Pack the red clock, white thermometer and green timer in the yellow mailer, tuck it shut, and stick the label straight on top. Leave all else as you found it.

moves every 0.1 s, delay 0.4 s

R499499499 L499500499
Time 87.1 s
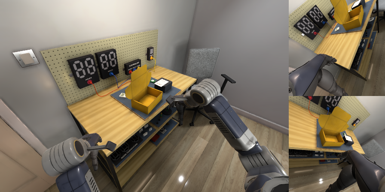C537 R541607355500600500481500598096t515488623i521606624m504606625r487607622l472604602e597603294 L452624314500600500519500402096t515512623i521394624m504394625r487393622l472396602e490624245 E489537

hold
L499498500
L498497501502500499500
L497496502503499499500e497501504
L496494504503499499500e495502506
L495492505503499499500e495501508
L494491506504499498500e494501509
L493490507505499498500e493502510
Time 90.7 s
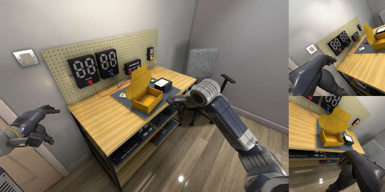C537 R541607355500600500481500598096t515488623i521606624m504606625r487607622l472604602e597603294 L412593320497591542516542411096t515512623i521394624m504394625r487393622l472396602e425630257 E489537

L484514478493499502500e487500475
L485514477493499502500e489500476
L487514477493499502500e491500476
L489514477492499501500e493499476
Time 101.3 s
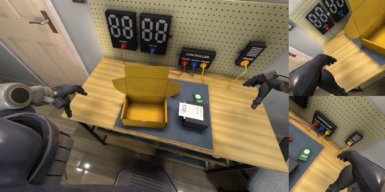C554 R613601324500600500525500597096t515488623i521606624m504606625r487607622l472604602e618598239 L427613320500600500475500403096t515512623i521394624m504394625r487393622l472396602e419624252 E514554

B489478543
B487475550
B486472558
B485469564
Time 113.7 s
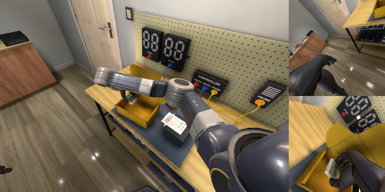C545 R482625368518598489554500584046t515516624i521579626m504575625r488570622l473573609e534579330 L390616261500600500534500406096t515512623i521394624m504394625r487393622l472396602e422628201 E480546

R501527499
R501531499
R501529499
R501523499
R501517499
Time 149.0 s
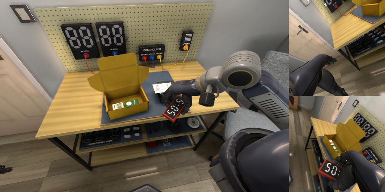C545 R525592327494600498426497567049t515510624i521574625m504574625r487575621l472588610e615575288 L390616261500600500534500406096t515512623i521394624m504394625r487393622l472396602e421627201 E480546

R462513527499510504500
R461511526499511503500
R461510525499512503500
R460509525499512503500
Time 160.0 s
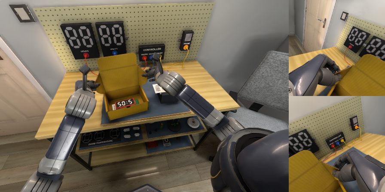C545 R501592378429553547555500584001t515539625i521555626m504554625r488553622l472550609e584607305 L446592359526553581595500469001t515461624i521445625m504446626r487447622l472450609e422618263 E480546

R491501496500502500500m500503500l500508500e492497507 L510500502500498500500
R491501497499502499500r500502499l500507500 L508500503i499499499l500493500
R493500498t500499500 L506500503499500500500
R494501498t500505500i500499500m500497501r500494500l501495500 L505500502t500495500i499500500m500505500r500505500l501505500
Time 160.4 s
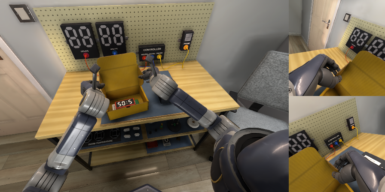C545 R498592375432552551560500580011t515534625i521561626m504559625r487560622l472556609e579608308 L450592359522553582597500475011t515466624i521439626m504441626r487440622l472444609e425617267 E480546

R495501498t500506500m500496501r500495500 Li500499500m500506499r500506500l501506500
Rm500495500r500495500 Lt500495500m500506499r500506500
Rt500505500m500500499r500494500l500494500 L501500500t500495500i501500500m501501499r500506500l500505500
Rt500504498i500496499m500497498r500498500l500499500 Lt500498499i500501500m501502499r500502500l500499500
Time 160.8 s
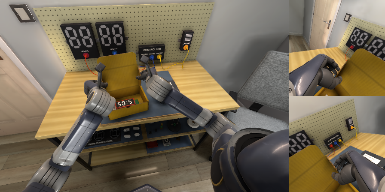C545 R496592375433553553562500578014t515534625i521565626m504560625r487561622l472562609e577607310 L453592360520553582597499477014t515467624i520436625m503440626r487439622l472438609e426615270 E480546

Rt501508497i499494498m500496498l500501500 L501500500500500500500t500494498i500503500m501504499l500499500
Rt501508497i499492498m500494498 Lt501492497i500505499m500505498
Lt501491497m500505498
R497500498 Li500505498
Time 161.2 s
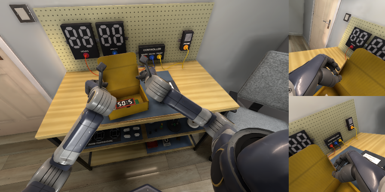C545 R495592375433553553562500578008t515539624i521565626m504560626r487554622l473555609e576607310 L453592360520553582597500477009t515462624i521435625m504441626r487446622l473444609e426615270 E480546

Lt500493498
Lm501506498
R497501497500499500500t500508497i500492497m501493497 L501500498t500492497i500506499
R499504491502502501500t501512495i500489497m501492497 L503503493503501501500t501488495i500508498m501507497
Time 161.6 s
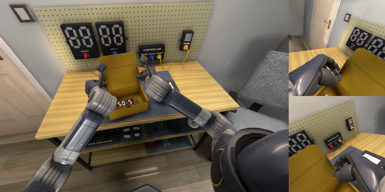C545 R495592375434553553562500578006t515541624i521564626m504560626r487555622l473557609e576607310 L453592360519553582597500477007t516460624i521436625m504441626r487445622l473443609e427615270 E480546

R501507485504505502500 L506506487505501502500t501487495m500508497
R501510482505506501500 L507508484506501502500i499508497m500509496
R500511482506506501500m500491497 L507510485506501502500t501490496i499509497
R500513483506506501500t501509497e497513486 L508511486506501501500
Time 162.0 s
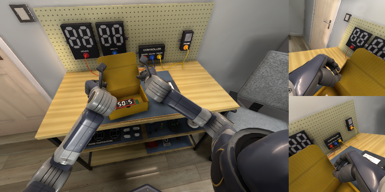C545 R496592374434551555564499577005t515542623i521563625m504560626r487555622l473557609e576608309 L453593359519552583597501477005t516459623i521437625m504441626r487445622l473443609e427616268 E480546

R500514484505506501500m500492496e497512487 L508512486506502502500
R500515485505507501500e495512487 L507514487506502502500
R500516486505507501500e495512487 L506515487506501502500e501512475
R502517488505506500500 L505515488506501502500
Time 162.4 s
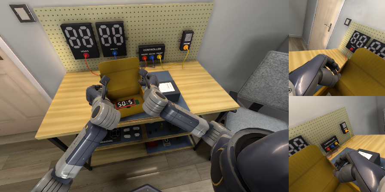C545 R498596368440544567572493569003t515543623i521562625m504559626r487555622l473557609e575615303 L455596353517545588597506478004t515457623i521437625m504441626r487445622l473443609e428623260 E480546

R505517491505506500500 L502515489505502501500
R506517493505506500500 L500515489505502501500
R505515494504506499500t501510496i500492497m500495498r500499500l500499500 L500513490505501501500t501493498i500505499m501506498
R503510496 L500508494t500498499i500501500m500502499
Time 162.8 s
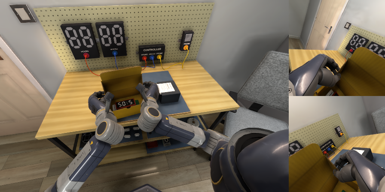C545 R500602363448535578580488559000t515543623i521561625m504556624r487555622l473557609e573620297 L456603348515536592597512479003t515457623i521438624m504442626r487445622l473443609e428628249 E480546

Lt500501500i500498500m500499500r500499500l500499500
Lt500502500i500496500m500497500r500497500l500497500
R499502499500500500500 L500500499t500503500i500495500m500495500r500496500l500496500
Lt500504500i500495500m500495500r500495500l500495500
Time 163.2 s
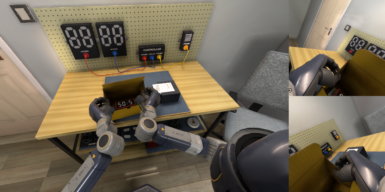C545 R502607361453531583584485552000t515544623i521559624m504556625r487554622l473556609e573623292 L456607345516531594597515479003t515458623i521439624m504442626r487445622l473443609e431633238 E480546

Lt500511501i500494501m500492500r500491500l499489500
Lt500511501i500497501m500494500r500490500l500492500
Lt500509501i500500501m500497500l500494500
Li500502500
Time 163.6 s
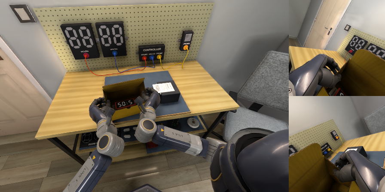C545 R501607361453530583584485552000t515544623i522559624m504556625r487554622l473556609e573623292 L456607345516531594597514479011t515461623i521434624m504438626r487442622l473439609e431633238 E480546

hold
Lt500502500
hold
hold
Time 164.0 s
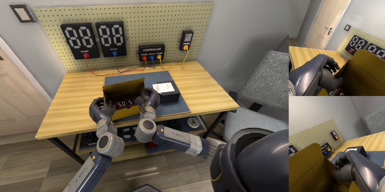C545 R501607361453530583584485552000t515544623i522559624m504556625r487554622l473556609e573623292 L456607345516531594597514478026t515473624i521432625m504433626r487432622l472431609e431633238 E480546

hold
L503497489
L506494478
Rt500508497i499493498m501494498 L507493474500500500500
L504493476498500501500t500505500i500496500m500495499r501496500l500495500
L495492487493500500500t500513500i500487500m500487499r501488500l500486500e496499504
L484491501489501500500t500519500i500481500m500482500r500481500l500481500e481493527
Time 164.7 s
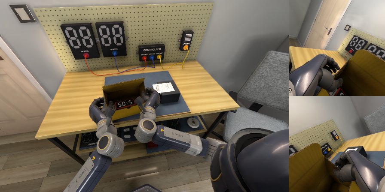C545 R501607361453530583584485552000t515544623i522559624m504556625r487554622l473556609e573623292 L457607342516531594597515478026t515474624i521432625m504433626r487432622l472431609e434634234 E480546

L472489516486503500500m500485500r500486500e472487540
L465488525484505499500t500509500r500492499e468480544
L462486530484508498500l501499499
L463487532486510496500m500499500
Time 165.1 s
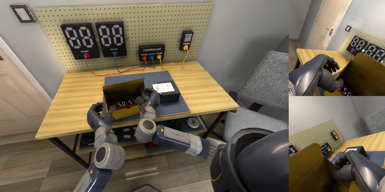C545 R501607361453530583584485552000t515543623i521559625m504556625r487554622l473556609e573623293 L456604335516538591597513477042t515482624i521425625m504425625r488424622l472421610e433634235 E480546

L472488532489512495500r500499500
L481490531491514494500
L492492530492515493500e480475522
L501494530492515493500l499496499
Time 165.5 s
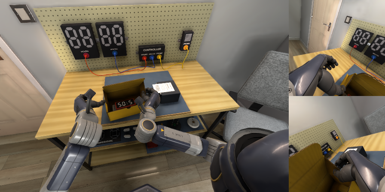C545 R501607361454530583584485552000t515543623i521559625m504556625r487554622l473556609e573623292 L442599346525557578594505466066t515494624i521413625m504413625r488413621l473412610e419624252 E480546

L510497529493514493500
L519499528493514493500
L525501526492515493500
L530501525492515493500
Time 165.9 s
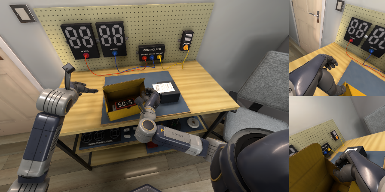C545 R502607361454530583584485552000t515543623i521559625m504556625r487554622l473556609e573623292 L436595359546564562584490447066t515494624i521413625m504413625r488412621l474414610e411613263 E480546

L533503523493514492500
L535504520493514492500e512480522
L535506518493515493500
L535508516493515494500
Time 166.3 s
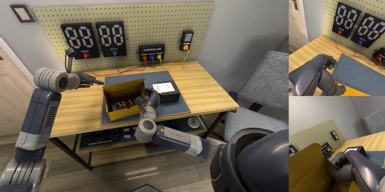C545 R502607361454530583584485552000t515543623i521559625m504556625r487554622l473556609e573623292 L445595371564564541569475432066t515494624i521413625m504413625r488412621l473410609e412603274 E480546

L534511513492514493500
L530512509492514493500
L522515504494512495500
L514515500495509496500
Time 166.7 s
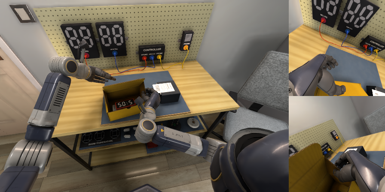C545 R502607361454530583584485552000t515543623i521559625m504556625r487554622l473556609e573623292 L461597379578560518548460422066t515494624i521413625m504413625r488412621l473410609e419595283 E480546

L506510498497505498500
hold
L499499498500500500500
hold
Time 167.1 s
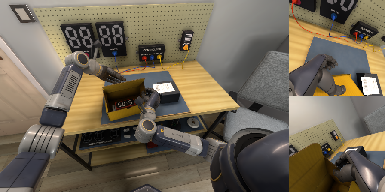C545 R501607361454530583584485552000t515543623i521559624m504556625r487554622l473556609e573623292 L473602382585553495528448419066t515494624i521413625m504413625r488412621l473410609e427589289 E480546

L500500499
L501503496
L502506493500501500500
L502506492
Rt500506498i500495498m500495498 L502506492
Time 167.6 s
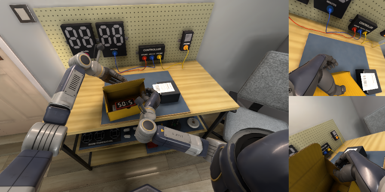C545 R502607361454530583584485552000t515543623i521559624m504556625r487554622l473556609e573623292 L474604381585552492525446420066t515494624i521413625m504413625r488412621l473410609e427589289 E480546

Rt500502499i500498499m500498499
Rt500499500i500501500m500501500r500501500l500501500 L500501497
Rt500498500i500502500m500503500r500503500l500503500
Rt500497500i500504500m500504500r500504500l500504500
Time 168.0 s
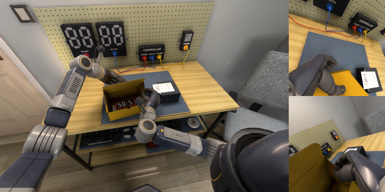C545 R502607361454530583584485552000t515543623i521559624m504556625r487554622l473556609e573623292 L475606379585552491524446419066t515494624i521413625m504413625r488412621l473410609e426593287 E480546

Rt500496500i500504500m500504500r500505500l500505500 Lt498500500
R500499499t500487501i500511501m500511500r500509500l500510500
Rt500487501i500508501m500509500r500510500 Lt497500500
Rt500489501i500504500m500506500r500509500l500508500
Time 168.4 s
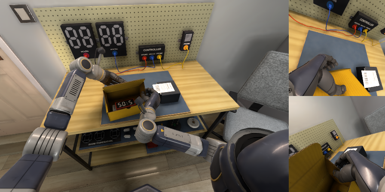C545 R501607361453531583584485552003t515541623i521561625m504558625r487556622l473558609e573623292 L475607378585551491524446420066t516494624i521413625m504413625r488412621l473410609e426593287 E480546

Ri500498500
Rr500502500 Lt496501500
hold
R501499497t500499500
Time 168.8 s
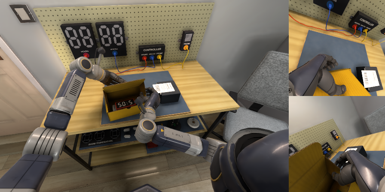C545 R501607361453531583584485553026t515528624i521570625m504568625r487567622l472568610e574623292 L475607378585551491524446420066t516493624i521413625m504413625r488412621l473410609e426593287 E480546

R504497489
R508495480e507500496 Lt496501500
R510494476500500498500e510498496 Lt495500500
R509493476501499496500t500499500i500501500m500501500r500501500l500501500e511496497
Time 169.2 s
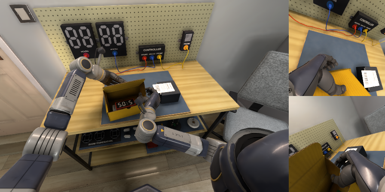C545 R502607361453531583584485553027t515526624i521568625m504568625r487569622l472570610e574623291 L475607378585551491524446420066t516494624i521413625m504413625r488412621l473410609e427593287 E480546

R503491479502497491500
R497488483504495486500
R492485486505494484500 Lt495502499
R490484487506494484500e497497509
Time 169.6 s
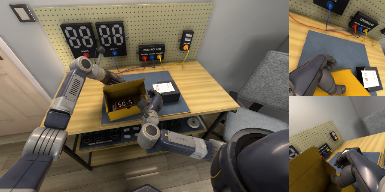C545 R505605353454532583583483553027t515526624i521568625m504568625r487569622l472571610e578622289 L475607378585551491524446420065t516493625i521413625m504413625r488412621l473410609e426593287 E480546

R489484487506494484500e496501503
R489483486506493485500e496499506
R489482487506493485500e496495512
R488482488507494485500e495492515
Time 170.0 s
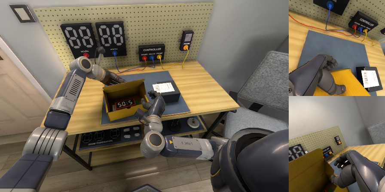C545 R503600346455536582574464557029t515525624i521569625m504569625r487570622l472571610e578619294 L475607378585551491524445420066t516493625i521413625m504413625r488412621l473410609e426593287 E480546

R487482488507494485500e493492515
R487481488506494485500e492499509
R487481490506494484500e490503502 Lt495501500
R487481491507494484500e490500505
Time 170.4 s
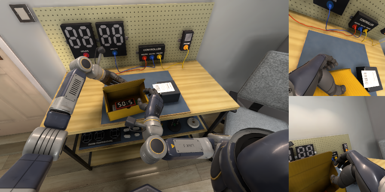C545 R499593340456539581557443559029t515525624i521569625m504569625r487570622l472571610e576617298 L475606378585551491524446420066t515494624i521413625m504413625r488412621l473410609e426593287 E480546

R486481493506495484500e488496513
R485482496506495484500e485493517
R484482500505495484500e485490519
R484483503504496483500e485487520
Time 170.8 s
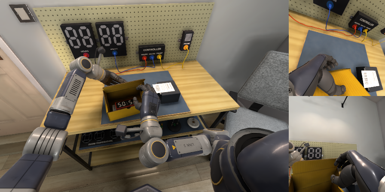C545 R493585336458542580536426557029t515525624i521569625m504569625r487570622l472571610e572617301 L476607378585551491524446420066t515494624i521413625m504413625r488412621l473410609e427593287 E480546

R483485506504496483500e487484520
R484488508505496484500
R487493509505497485500
R490497508504497487500
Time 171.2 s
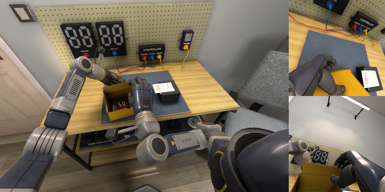C545 R487577336463546581512416553029t515525624i521569625m504569625r487570622l472571610e564613309 L476606378585551491524445420066t515494625i521413625m504413625r488412621l473410609e427593287 E480546

R495499504502498493500
hold
hold
R499508502502501500500t500502500i500498500m500497500r500497500l500498500
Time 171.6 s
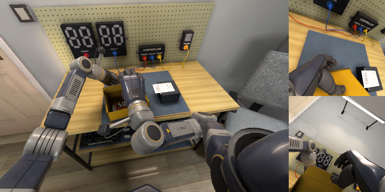C545 R481573340471549582488413547029t515525624i521569625m504569625r487570622l472571610e562606316 L476607378585551491524445420066t515494625i521413625m504413625r488412621l473410609e427593287 E480546

R499517505504501501500t501507499i499497500m500499500
R497519508t500502500i500498500m500498500e515503493
R496517511t501507498i500496499r500495500l500495500
R495515513t500500501i500497500m500497500r500496500l500496500
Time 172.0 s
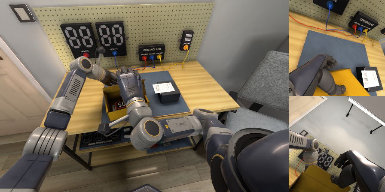C545 R480574341472548583485412546029t515525624i521569625m504569625r487570622l472571610e564607315 L476607378585551491524446420066t515494625i521413625m504413625r488412621l473410609e427593287 E480546

R495516513t500502501i500496500m500496500r500495500l500494500
R495515512m500496500r500495500l500494500 Lt495501499
R496513510t500504500i500496500m500495500r500495500l500494500
R498507505t500505500i500496500m500496500r500495500l500494500
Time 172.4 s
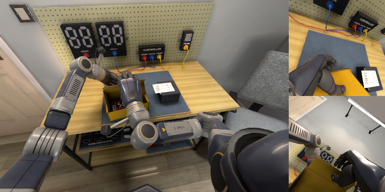C545 R478583346472546584486411543019t516531623i521564625m504567625r487564622l472566610e569608313 L476607378585551491524446420066t515494625i521413625m504413625r488412621l473410609e426593287 E480546

R499502501501500500500t500505500i500496500m500495500r500494500l500499500
R500501498506500502500t499505500i500496500m500495500r500494500
R500503497511500504500t499505500i500496500m500495500r500494500e506499498
R501504497513500504500t499500500i500495500m500495500 Lt496501500
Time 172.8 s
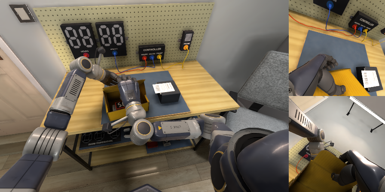C545 R477588351472546584486411543014t515532624i521561625m504562625r487559622l472560610e570608311 L476607378585551491524446420066t515494624i521413625m504413625r488412621l473410609e427593287 E480546

R501504498514500505500i500495500m500495500r501499499 Lt497501500
R500504498515500505500t500503499i500499500m500497500r501498499l501498499
R500504498515500505500t502517495i499495498m500499499r501498499 Lt498501500
R500505499515500505500t503529489i499490495m500497497r500497499 Lt499501500
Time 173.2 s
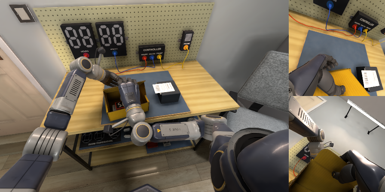C545 R477589351470535589489406533005t515536625i521556625m504556625r487553622l472561610e572608311 L476607378585552491524446420066t514494624i521413625m504413625r488412621l473410609e426593287 E480546

R500505499515500505500t504535484i499486493m500495496r500496498
R500503500516500506500t504532485i499489495r501494497 Lt500501500
R500503500516500506500t503524490i499491497m500495498r501495498
R500503499514500505500t501508497i500497499m500498499r500498500
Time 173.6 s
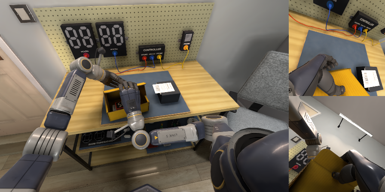C545 R477590350468513594496401512001t515536625i521553625m504552625r488552622l473559609e572609310 L475607378585552491524446420066t513494624i521413625m504413625r488412621l473410609e426593287 E480546

R500502499510500504500t500499500i501501500m500501500r500501500l500501500
R500498500500500501500t500497500i500502500m500502500r500502500l500502500 Lt500501500
R500495500490500497500t500497500i500503500m500504500r500504500l500503500
R501494500485500495500t500496500i500504500m500505500r500505500l500504500
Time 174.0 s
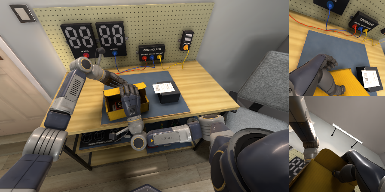C545 R477591350468490594502401490000t515539624i520552625m504553624r487553622l473559609e569609311 L475607378585552491524446420066t514494624i521413625m504413625r488412621l473410609e427593287 E480546

R501493499484500495500t501496499i500507500m500506500r500508500l500505500
R502492495483500495500i500508501m500505501l500506500e506500498
R503490490483500494500t500499500 Lt501500500
R503488487483500494500i500501501l500501500
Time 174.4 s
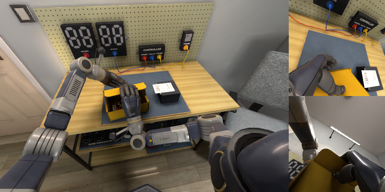C545 R477590350468498595500400498007t514534625i521556625m504556624r487557622l473562609e571609310 L475607378585552491524446419066t514494624i521413625m504413625r488412621l473410609e427593287 E480546

R504488485483500495500t500504500i500496500m500496500r500494499l500496500
R504488486485500495500t500506500i500494500m500495500
R503490488487500495500i500494500m500495500r500494500l500495500
R501495493493500497500t500504500i500494500m500495500r500495500l500496500
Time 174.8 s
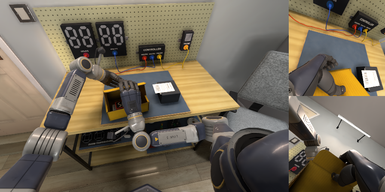C545 R478588347469523592493403521016t515531624i521563625m504561625r487563622l473568609e573610309 L475607378585552491524446420067t515494624i521413625m504413625r488412621l473410609e426593287 E480546

R500498497498500499500t500504500i500494500m500495500r500495500l500496500
Rt500504500i500494500m500499500r500499500l500496500
Rt500504500l500496500
Rt501506498i500495498m501497499r501498499l500490500
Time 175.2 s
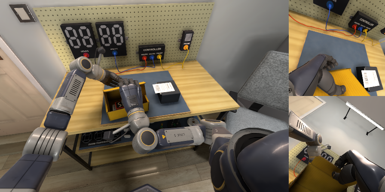C545 R480584342471544585486410542005t515536624i521557626m504557626r487557622l473563609e569612308 L476607378585552491524446419066t515494624i521413625m504413625r488412621l473410609e426593287 E480546

Rt502517493i499489495m501493497r501496499l500491500
R501501498t503527487i498483492m501490496r501496498
R502505495502500501500t504530485i498483492m500492496r500496498l501498499 L501500498
R502509492503500502500t504530485i500483492m500492496l502498499 L501501496
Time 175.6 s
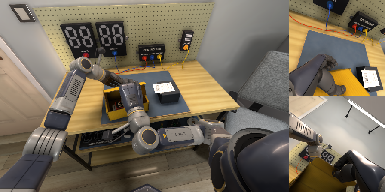C545 R480584342472545585486411542000t515539625i521554627m504555626r487555622l472556609e569612308 L475607378585552491524446419066t515494624i521413625m504413625r488412621l473410609e426593287 E480546

R502511491504500502500r500497499 L501502496
R502513491505500502500 L501502496
R502514493507501502500l501499499e507497499
R502515495508501503500 L500501498
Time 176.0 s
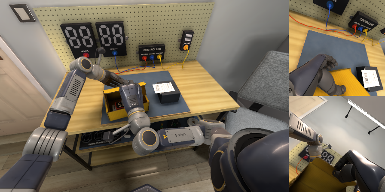C545 R480585341471543586486410540000t515540624i521552626m504553625r487553621l472552609e571613307 L476607378585552491524446419066t515494624i521413625m504413625r488412621l473410609e427594287 E480546

R501516498509500504500
R500517500511500504500
R500517502513501505500
R500516503514501505500
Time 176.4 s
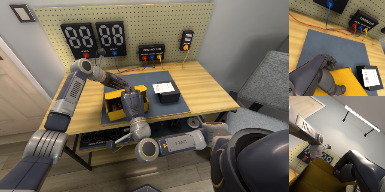C545 R481591338470532590489405530000t515540624i518552625m503553625r487553621l472552609e574612306 L476608377585552491524446419066t515494624i521413625m504413625r488412621l473410609e426595286 E480546

R498516504513500504500
R498515506511500504500
R498514508508500504500i501482492m501491496l500500501 Lr499502500
R498514509506501502500t503522490i501485494m501493497r500498499 Lr499503500
